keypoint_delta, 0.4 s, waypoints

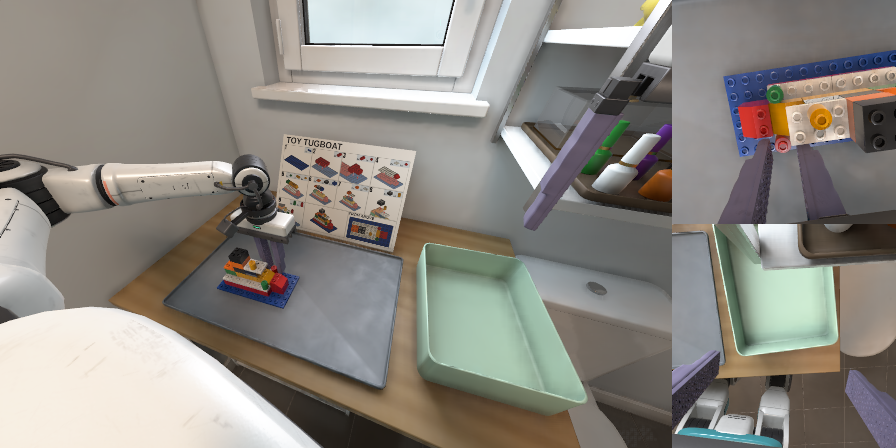R 281 154 161, 0 100 0, 85 0 -52, 128. L -157 456 374, 0 100 0, -96 0 29, 24. Base. Head 31 40. Camera 512, 0 64 77, 100 0 0

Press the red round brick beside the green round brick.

R500500500 L500485505495500502505500498 B500500500
